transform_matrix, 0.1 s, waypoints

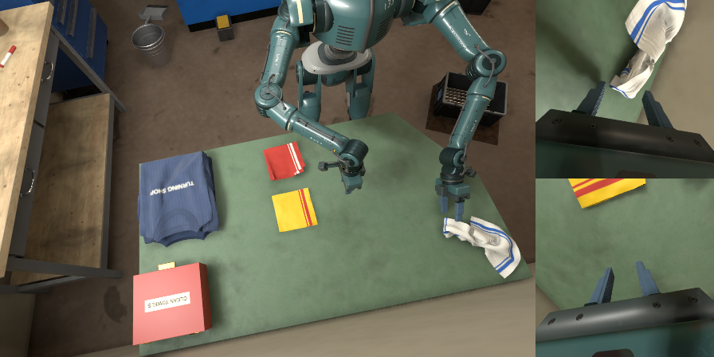R 572 -145 938, 9 5 -99, -100 2 -9, 38. L 719 211 844, 77 -1 -64, 64 0 77, 63. Base. Camera 875 -401 1843, -39 -1 -92, 17 98 -8
right matrix: -0.013 -0.996 0.093 0.572 -0.999 0.018 0.049 -0.145 -0.051 -0.092 -0.994 0.938; gripper: 0.038
left matrix: 0.007 0.643 0.765 0.719 1.000 0.004 -0.012 0.211 -0.011 0.766 -0.643 0.844; gripper: 0.063
base: 0.000 0.000 0.000

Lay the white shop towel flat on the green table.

right matrix: -0.016 -0.996 0.093 0.572 -0.998 0.022 0.061 -0.145 -0.063 -0.091 -0.994 0.939
left matrix: 0.004 0.645 0.764 0.746 1.000 0.004 -0.010 0.210 -0.010 0.764 -0.645 0.839; gripper: 0.066
base: 0.000 0.001 0.000
